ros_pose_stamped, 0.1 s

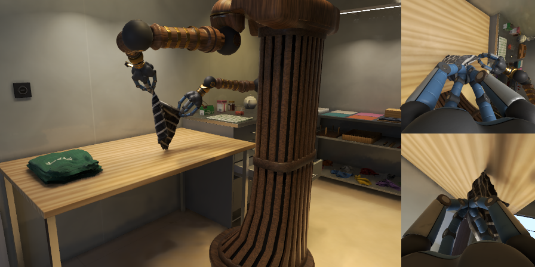R 618 50 1030, 42 55 -73, -57 78 26, 1, tips 0 -11 174, 11 1 174, 2 10 174, -10 -1 173. L 590 309 1214, 36 -61 -71, 66 -37 66, 0, tips 0 6 182, 13 -3 175, 4 -12 184, -9 -3 181. Base. Camera -762 1294 1319, 68 -70 -22, -72 -69 0
right_pose: {position: {x: 0.6182, y: 0.0502, z: 1.0302}, orientation: {x: -0.242, y: 0.897, z: 0.227, w: 0.293}}
right_gripper: {position: 0.0011}
right_thumb: {thumb_x: 0.0000, thumb_y: -0.0106, thumb_z: 0.1744}
right_index: {index_x: 0.0113, index_y: 0.0011, index_z: 0.1743}
right_middle: {middle_x: 0.0015, middle_y: 0.0100, middle_z: 0.1742}
right_ring: {ring_x: -0.0101, ring_y: -0.0015, ring_z: 0.1733}
left_pose: {position: {x: 0.5903, y: 0.3093, z: 1.2137}, orientation: {x: 0.827, y: 0.411, z: 0.030, w: 0.381}}
left_gripper: {position: 0.0000}
left_thumb: {thumb_x: 0.0000, thumb_y: 0.0061, thumb_z: 0.1817}
left_index: {index_x: 0.0130, index_y: -0.0030, index_z: 0.1752}
left_middle: {middle_x: 0.0044, middle_y: -0.0116, middle_z: 0.1835}
left_ring: {ring_x: -0.0088, ring_y: -0.0032, ring_z: 0.1809}
base: {forward: 0.0000, left: 0.0000, turn_left: 0.000}

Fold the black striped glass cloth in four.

right_pose: {position: {x: 0.6152, y: 0.0450, z: 1.0381}, orientation: {x: -0.251, y: 0.902, z: 0.202, w: 0.287}}
right_gripper: {position: 0.0000}
right_thumb: {thumb_x: 0.0000, thumb_y: 0.0110, thumb_z: 0.1582}
right_index: {index_x: -0.0214, index_y: -0.0002, index_z: 0.1476}
right_middle: {middle_x: 0.0004, middle_y: -0.0241, middle_z: 0.1460}
right_ring: {ring_x: 0.0215, ring_y: -0.0001, ring_z: 0.1467}
left_pose: {position: {x: 0.5899, y: 0.3155, z: 1.2062}, orientation: {x: 0.797, y: 0.474, z: 0.022, w: 0.373}}
left_thumb: {thumb_x: 0.0000, thumb_y: -0.0326, thumb_z: 0.1538}
left_index: {index_x: -0.0229, index_y: 0.0001, index_z: 0.1459}
left_middle: {middle_x: -0.0001, middle_y: 0.0432, middle_z: 0.1372}
left_ring: {ring_x: 0.0393, ring_y: -0.0002, ring_z: 0.1375}
base: {forward: -0.0001, left: 0.0000, turn_left: 0.000}
